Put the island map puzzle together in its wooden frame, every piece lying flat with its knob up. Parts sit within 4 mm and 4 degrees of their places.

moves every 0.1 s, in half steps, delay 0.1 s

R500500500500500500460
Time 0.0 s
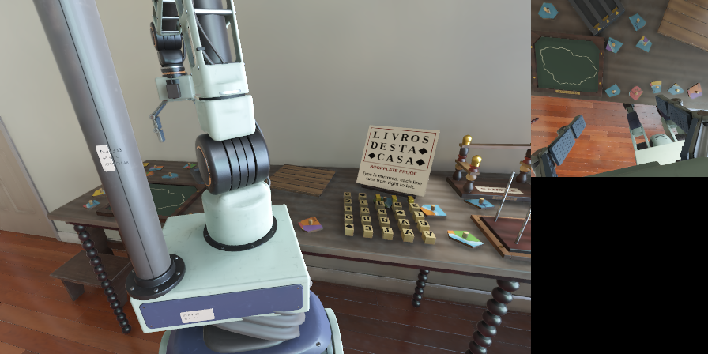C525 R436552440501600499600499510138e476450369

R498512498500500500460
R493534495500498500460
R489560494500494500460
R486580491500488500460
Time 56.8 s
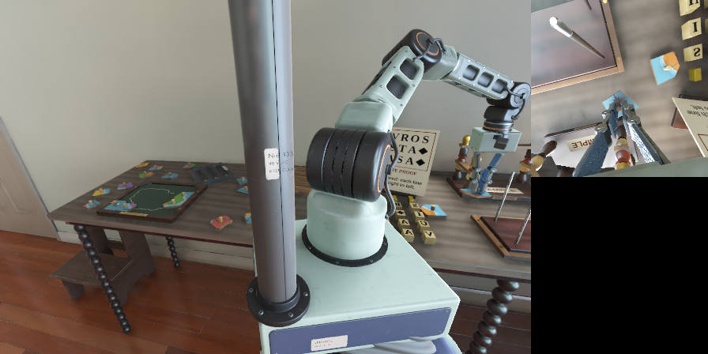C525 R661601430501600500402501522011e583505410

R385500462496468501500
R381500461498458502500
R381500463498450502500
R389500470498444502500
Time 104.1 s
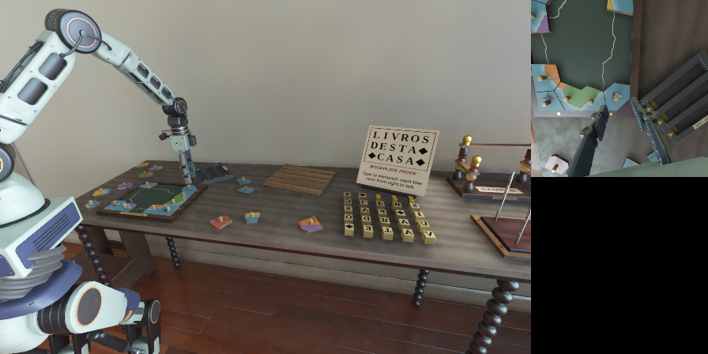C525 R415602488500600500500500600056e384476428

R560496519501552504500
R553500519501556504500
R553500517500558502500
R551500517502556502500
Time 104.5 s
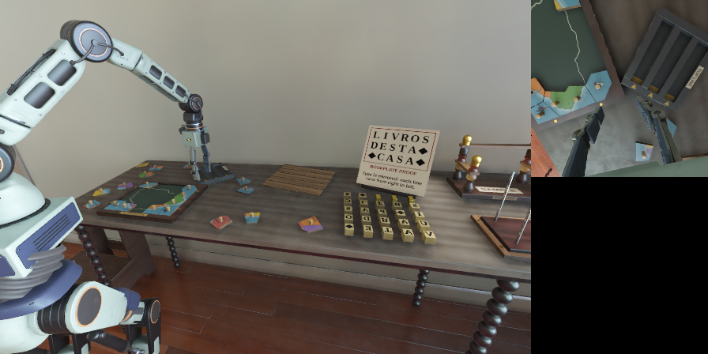C525 R428601492497600500539501592070e388482431

R551500517502556502500
R553500517502556502500
R551502517502556502500
R551502517502556502500
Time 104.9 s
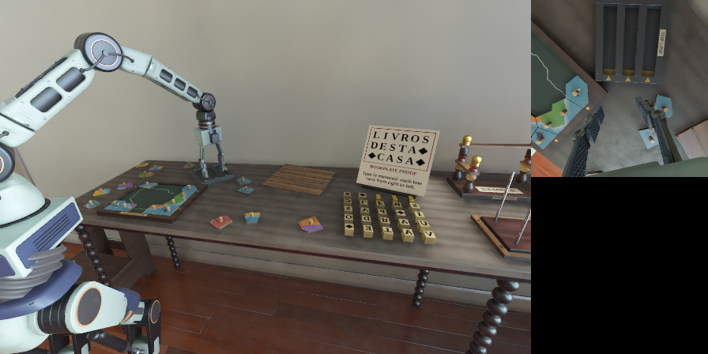C525 R439601496497600503574501567070e391488435

R551500517502556502500
R552500519502556500500
R553500519504558499500
R553500517504556499500
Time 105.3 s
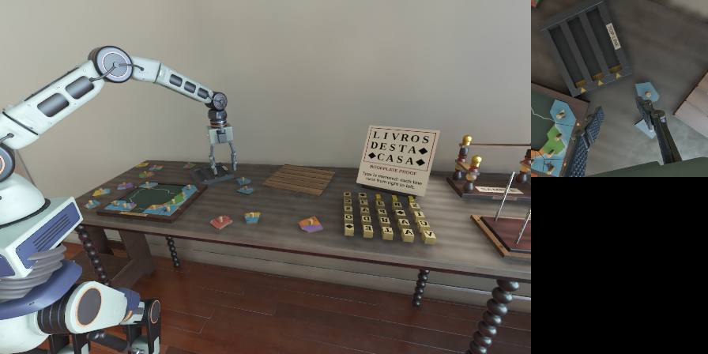C525 R450601500498600505595501530070e394496438

R557500518502552500500
R560500521502548500500
R553502519502532500500
R544500513502516500500
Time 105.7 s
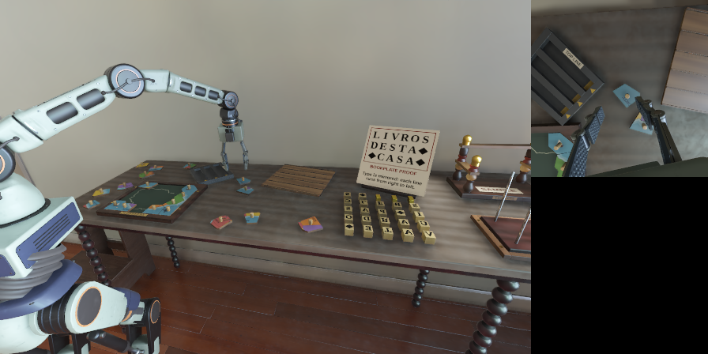C525 R462601504500600507600500493070e398507442

R524500507
hold
R500500502
hold
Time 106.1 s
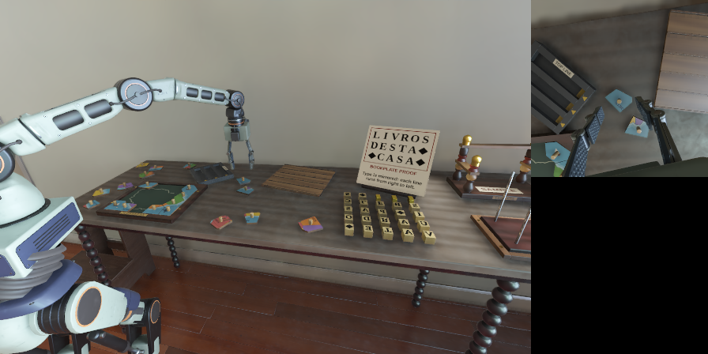C525 R467601505501600507599500489070e402516443

hold
hold
R500520500500500500460
R500540500
R500548500
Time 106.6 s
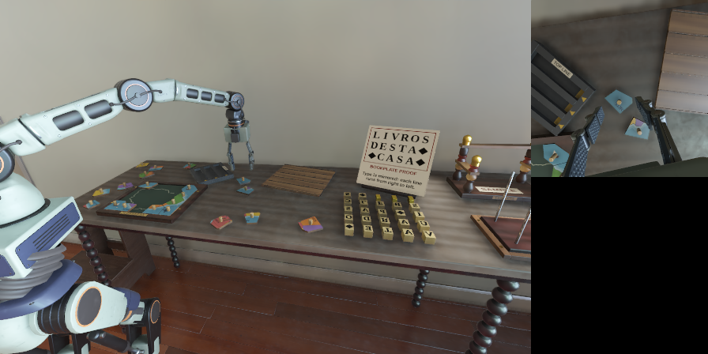C525 R467604505501600507599500489068e402517443

R500544500
R500536500
R500526500
R500516500
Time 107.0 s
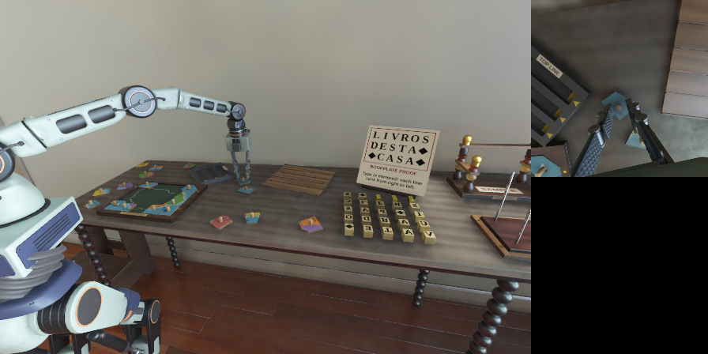C525 R467613505501600507599500489030e403522444

R500508500502502500477
hold
R500498500500500500500
hold
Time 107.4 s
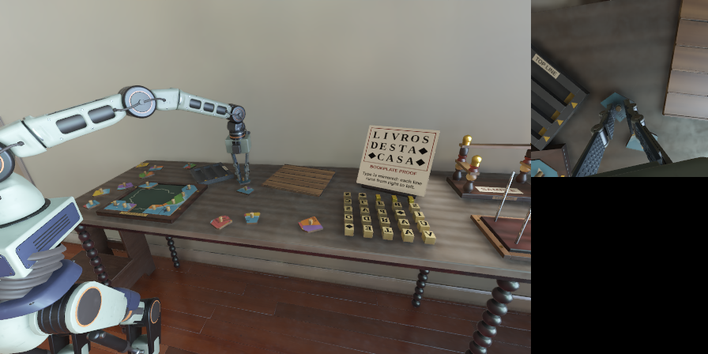C525 R467614505501600508599500488015e403522443

hold
hold
R500498500
R498476500
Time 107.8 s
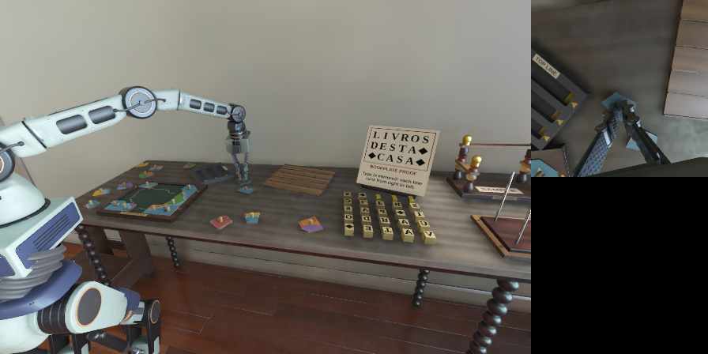C525 R467614505501600508599500489011e403522443

R496450499
R479438497500508500500
R459448493500520500500
R442466491500536500500
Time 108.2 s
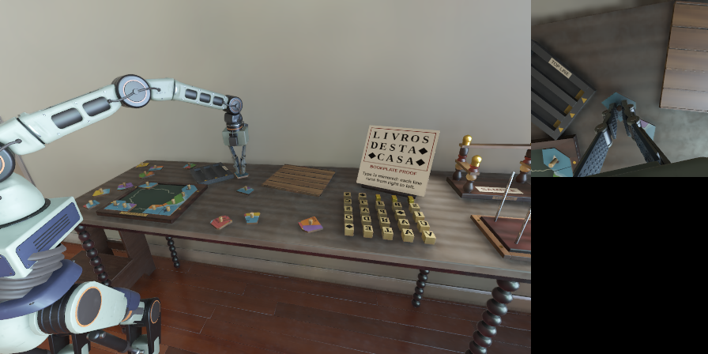C525 R464604505501600508599500484011e401514443

R438484490498550500500
R441496491498558502500
R445500492500558502500
R448500489500558502500
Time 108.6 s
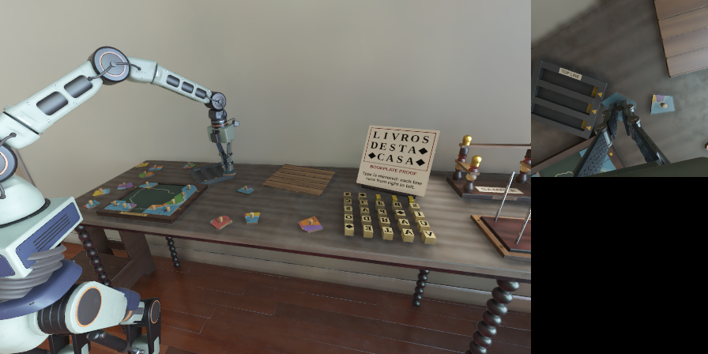C525 R451601503504600507586500449011e390497443

R446500490500560500500
R447500492498558500500
R447500492498558502500
R447500492498560502500
